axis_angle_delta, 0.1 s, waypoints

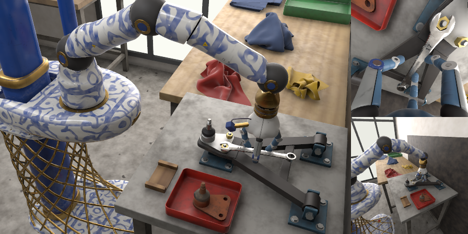R 640 -34 73, 0 0 -100, -4 100 0, 54, tips 0 -21 145, 28 30 147, -27 33 147. Base. Camera 691 -813 801, -28 73 -62, 93 36 0

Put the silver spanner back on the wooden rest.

position: 0.1 -1.4 0.0; rotation: -0.80 -0.13 -0.58 1.0; gripper: 3.8; thumb: 0.0 0.0 0.0; index: -0.3 -1.6 -0.1; middle: 0.0 -1.9 0.0
base: 0.0 0.0 0.0
